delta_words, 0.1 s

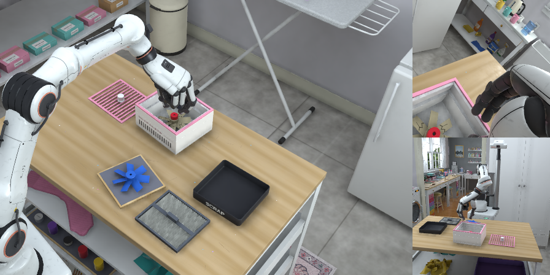R -38 1160 1278, 1 100 0, 96 -1 -30, 32, tips 21 40 177, 34 93 178, 9 93 178, -14 57 94, -31 56 84. Base. Camera 1318, 4 71 70, 100 -6 0

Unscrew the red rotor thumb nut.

R left 1 down 8 away 35 cw 6 close 1t500500500i500500500m500500500r500500500l501500500 B500500500
